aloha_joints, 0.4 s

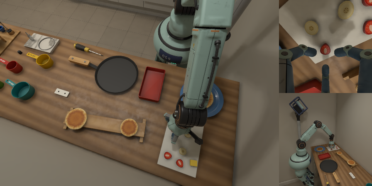R joints -21 38 97 -3 41 73, 488 193 44, 0 0 -100, 64 -77 0, 44, tips 0 -30 133, 26 15 133, -26 15 133. Torso joints 312. Base. Camera 656 128 723, -33 -22 -92, -48 88 -4
[-0.371, 0.656, 1.690, -0.045, 0.715, 1.275, 0.31, 0.000, -0.030, 0.133, 0.026, 0.015, 0.133, -0.026, 0.015, 0.133, 0.312, 0.000, 0.000, 0.000]

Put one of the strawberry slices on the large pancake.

[-0.364, 0.710, 1.694, -0.032, 0.658, 1.260, 0.31, 0.000, -0.030, 0.133, 0.026, 0.015, 0.133, -0.026, 0.015, 0.133, 0.312, 0.000, 0.000, 0.000]
